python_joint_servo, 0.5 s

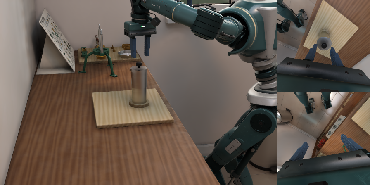R joints 127 9 -89 89 -54 97 -97, 351 36 1168, 0 0 -100, 0 100 0, 110. L joints 31 107 -15 112 110 -99 -13, 313 459 1073, 1 0 -100, 50 87 1, 44. Torso joints 367. Camera -435 1606 1456, 51 -78 -37, -84 -55 -1
right.servo_j([2.213, 0.154, -1.547, 1.551, -0.935, 1.692, -1.696])
right.gripper.move(0.110)
left.servo_j([0.538, 1.869, -0.267, 1.958, 1.917, -1.720, -0.227])
left.gripper.move(0.044)
torso.move(0.367)

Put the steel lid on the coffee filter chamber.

right.servo_j([2.215, 0.153, -1.546, 1.548, -0.933, 1.694, -1.697])
left.servo_j([0.668, 2.040, -0.326, 1.980, 2.066, -1.751, -0.296])
torso.move(0.366)
